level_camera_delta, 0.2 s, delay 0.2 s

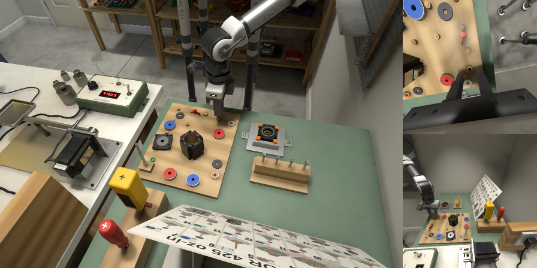R 20 552 545, 1 100 0, 28 -1 96, 31. Base. Camera 612, -5 78 62, 100 7 0

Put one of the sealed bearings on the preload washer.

R500520500 B500500500
